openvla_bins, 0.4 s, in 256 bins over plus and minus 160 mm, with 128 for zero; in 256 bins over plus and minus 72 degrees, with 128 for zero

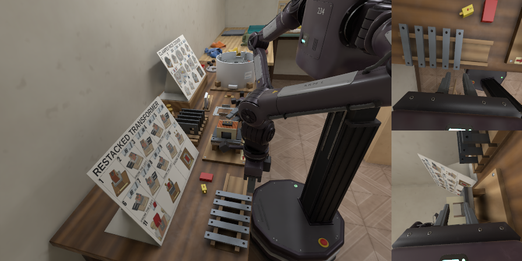R 147 -43 955, -70 51 -50, 9 75 65, 35. L 174 169 684, 6 82 57, 28 -56 78, 28. Base. Camera 629, -6 -82 -57

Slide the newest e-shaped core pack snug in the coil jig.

126 132 123 128 128 128 81 128 128 128 128 128 128 66 128 128 128
